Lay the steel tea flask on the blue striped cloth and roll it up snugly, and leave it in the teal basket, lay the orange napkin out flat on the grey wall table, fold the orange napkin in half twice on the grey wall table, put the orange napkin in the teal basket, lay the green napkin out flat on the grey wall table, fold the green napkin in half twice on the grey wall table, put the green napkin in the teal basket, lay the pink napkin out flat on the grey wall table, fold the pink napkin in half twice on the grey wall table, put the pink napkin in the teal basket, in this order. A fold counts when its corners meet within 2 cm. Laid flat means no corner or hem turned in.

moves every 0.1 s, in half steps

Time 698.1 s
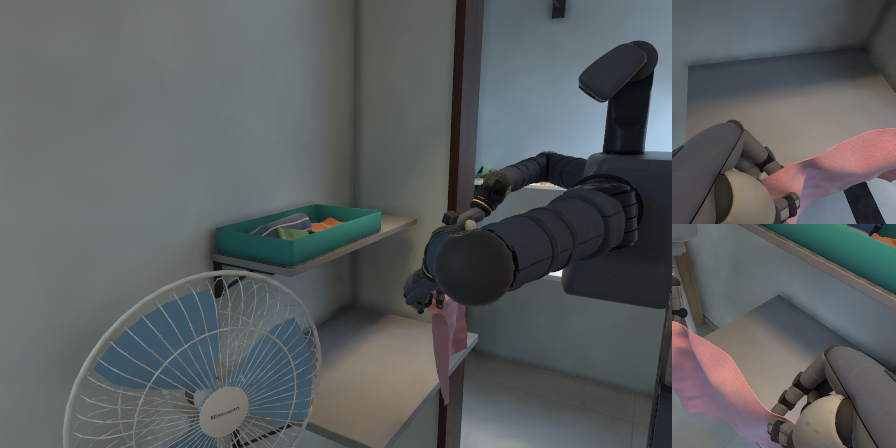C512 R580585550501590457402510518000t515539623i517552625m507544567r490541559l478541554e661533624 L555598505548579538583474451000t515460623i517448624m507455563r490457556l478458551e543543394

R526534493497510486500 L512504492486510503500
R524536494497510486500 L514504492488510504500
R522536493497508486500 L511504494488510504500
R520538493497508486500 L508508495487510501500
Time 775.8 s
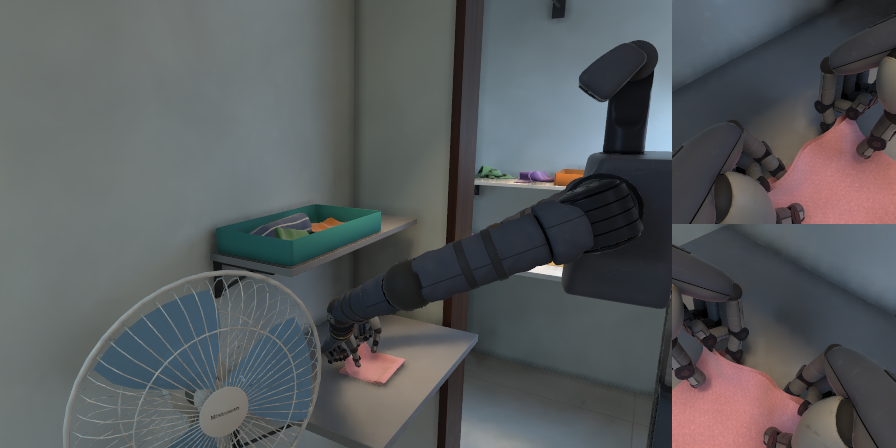C512 R521656569506589455406521528010t515529624i515565625m506543574r490540566l479539560e617582591 L510656551544589513564480426010t515471625i515436625m507456574r490460566l478461559e534572461

R490500505t500496500i500504500 L493502508t500503500
R490502505t500496500i500505500 L493502508t500505500i500495500
R489502502t500496500 L493500508t500503500i500497500
R490500503t500494500i500505500 L493500508t500506500i500494500
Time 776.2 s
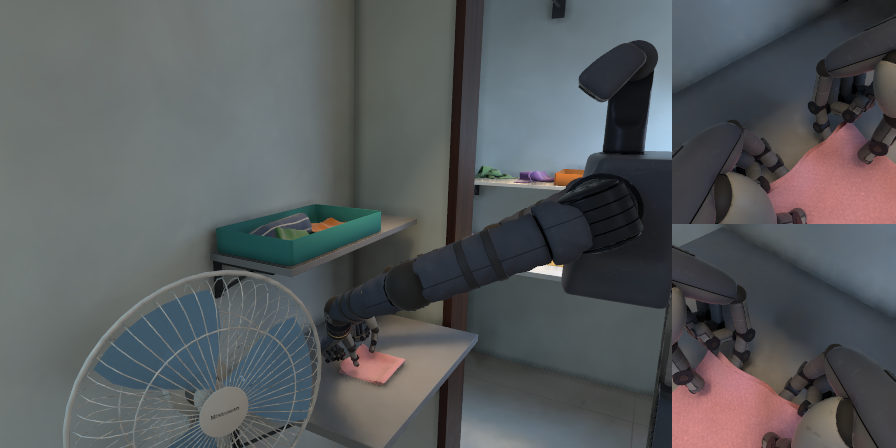C512 R519657570506589455406521528018t515524624i515570625m506543574r490540566l479539560e614582589 L508656553544589513564480426017t515475625i515431625m507456574r490460566l478461559e535573464

R490500503i500504500 L493500508500502500500t500503500i500497500
R492494503t500495500i500505500 L493494506t500506500i500494500
R493484506t500496500i500504500 L492486503t500503500i499497500
R495480509t500496500i500504500 L490480503t500505500i499495500
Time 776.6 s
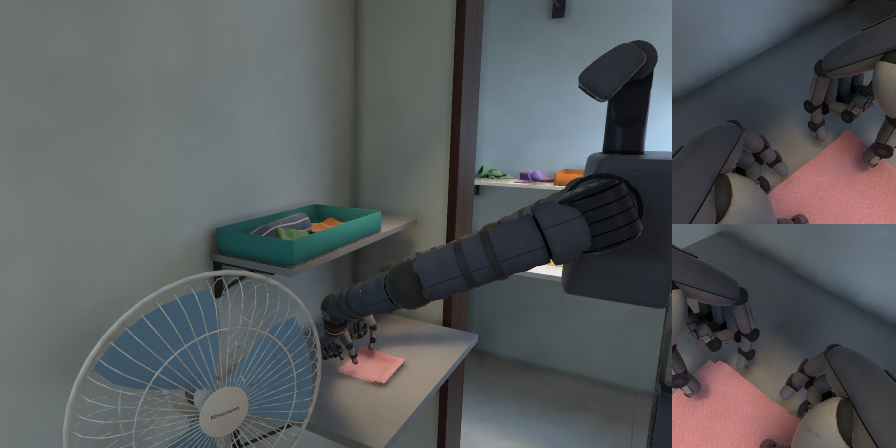C512 R517655571506589455406521528026t515518624i515575625m506543574r490540566l479539560e613581588 L507655554544589513563479425025t515481625i515425625m507456574r490460566l478461559e535573466

R497480507499500502500t501496500i500503500e499486513 L492480499i500497500
R511474504502500505500 L501474487502498505500t500504500i500497500e477468470
R526468499507502509500t500498500i500502500 L511466476505498510500i500498500e467452446
R536464495509502510500 L520462471506498513500e471452442
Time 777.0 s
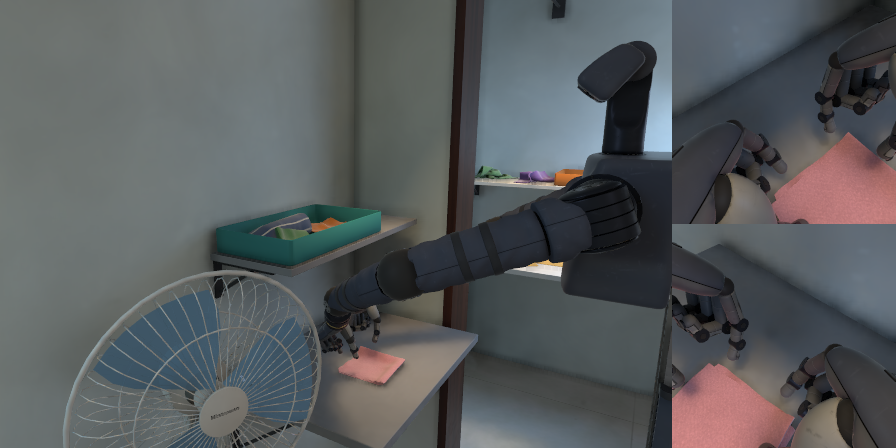C512 R520649572501591458406515529031t515515624i515578625m506543574r490540566l479539560e617578595 L507648551539591515565485426031t515485625i515422625m507456574r490460566l478461559e531566460

R537462493508502512500t500499500i500502500 L522462470508498514500t500502500i500498500e476450446
R534462494508502512500 L521464469508498512500
R534466494509502510500t500498500 L518466470506498511500
R534466496507502509500 L520466471506498511500
